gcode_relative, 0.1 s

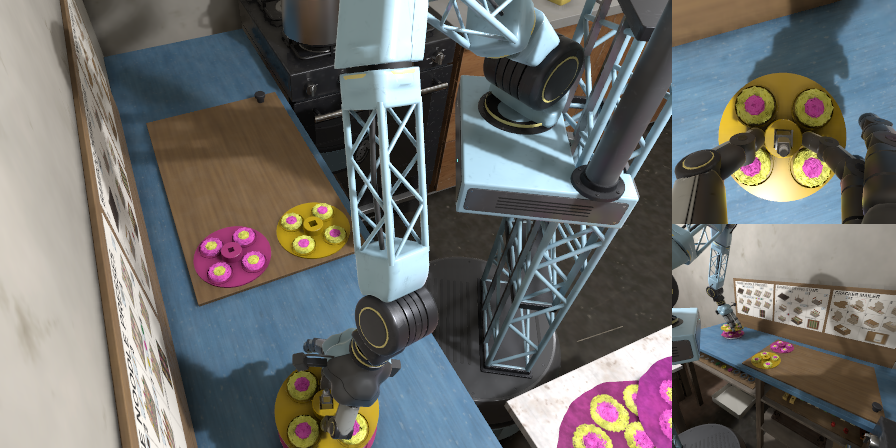R 364 576 109, 33 7 -94, 21 -98 0, 44, tips 0 -35 176, 30 99 175, 0 31 178, -30 99 175. Base. Camera 294 915 947, 11 -66 -75, -99 -15 -1

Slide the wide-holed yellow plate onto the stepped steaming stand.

G91 G1 X0.0 Y0.2 Z-2.6 A0.0 B0.0 C0.0 S28.8
